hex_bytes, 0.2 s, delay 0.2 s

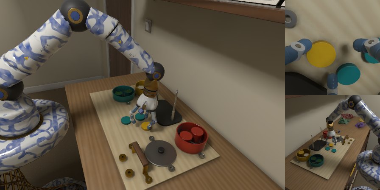R 30 536 607, -13 99 -2, -64 -7 77, 67, tips 0 -42 147, 36 21 147, -36 21 147. Base. Camera 589, 3 54 84, 100 -5 0

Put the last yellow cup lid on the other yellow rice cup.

7F07F78747F97F980885E800800800800800800800800800800800800
